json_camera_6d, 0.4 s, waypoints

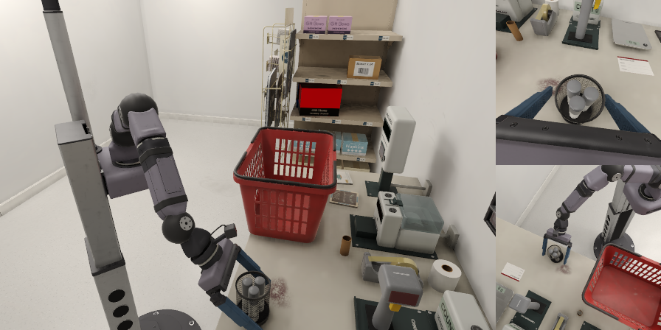R 30 331 737, 66 71 22, -19 45 -87, 128. Camera 670, 0 -89 -46
{"arm": {"position": [0.030, 0.331, 0.737], "rotation": [0.722, -0.534, -0.441, -0.194, 0.455, -0.869], "gripper": 0.128}}

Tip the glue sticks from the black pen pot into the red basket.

{"arm": {"position": [0.030, 0.331, 0.737], "rotation": [0.721, -0.535, -0.440, -0.194, 0.454, -0.870], "gripper": 0.075}}
